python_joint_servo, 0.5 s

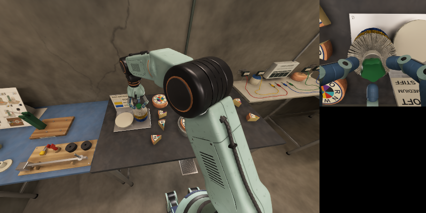R joints -27 31 73 -3 69 -32, 513 258 161, 0 1 -100, 51 86 1, 44, tips 0 -30 146, 26 15 147, -26 15 147. Torso joints 279. Base. Camera 51 198 628, 67 -10 -73, -15 -99 0
arm.servo_j([-0.469, 0.535, 1.273, -0.061, 1.210, -0.555])
arm.gripper.move(0.044)
arm.move_thumb(0.000, -0.030, 0.146)
arm.move_index(0.026, 0.015, 0.147)
arm.move_middle(-0.026, 0.015, 0.147)
torso.move(0.279)
base.move(0.000, 0.000, 0.000)

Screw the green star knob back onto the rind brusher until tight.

arm.servo_j([-0.470, 0.531, 1.280, -0.061, 1.205, -1.668])
